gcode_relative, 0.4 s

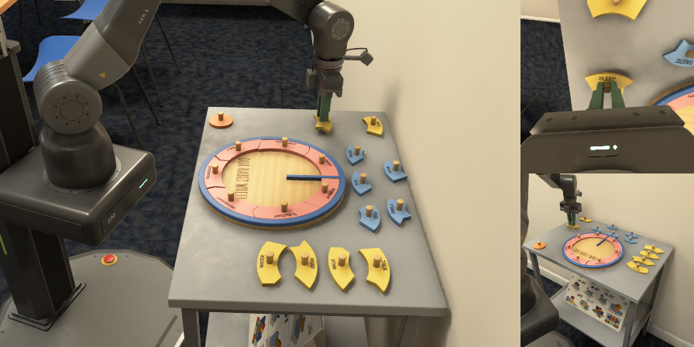R 506 347 33, -1 0 -100, 48 -88 0, 12. Camera 747 -783 681, -27 77 -59, 94 34 2

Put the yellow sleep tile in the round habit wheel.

G91 G1 X2.5 Y-18.2 Z35.6 A-0.1 B0.1 C-2.1 S8.3
